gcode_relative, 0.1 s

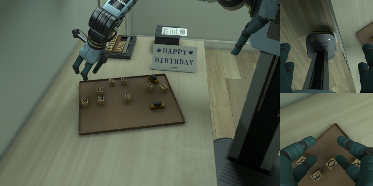R 383 -618 101, -3 -42 -90, -100 6 1, 34, tips 19 -25 131, 19 25 131, -19 25 131, -19 -25 131. L 404 -80 326, 0 0 -100, 0 -100 0, 112, tips 19 66 131, 19 -66 131, -19 -66 131, -19 66 131. Base. Camera 1010 -82 629, -70 -37 -61, -47 88 1

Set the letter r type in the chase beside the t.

T1 G91 G1 X14.6 Y2.8 Z-5.2 A0.0 B0.0 C8.6 S34.0
